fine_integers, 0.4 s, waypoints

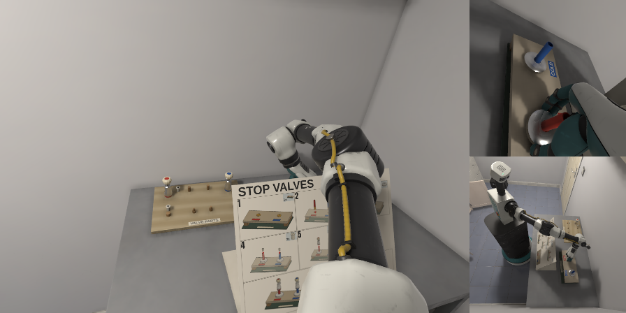R 235 -752 917, 0 0 -100, -94 -35 0, 54, tips 16 11 125, 24 80 126, 5 80 126, -10 42 57, -22 42 52. Base. Head -55 26. Camera 88 -81 1406, 48 -73 -48, -81 -58 7
23510,-75236,91738,-25840,17849,19,5406,1571,1090,12497,2444,7988,12637,539,8005,12602,-1018,4211,5708,-2163,4165,5220,0,0,0,-9567,4521

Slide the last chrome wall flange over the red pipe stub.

23520,-75231,94269,-25847,17857,-116,6980,1464,397,12397,2392,8947,12518,539,8918,12494,-1016,4108,6133,-2163,4065,5470,-46,-40,-1,-9510,4537
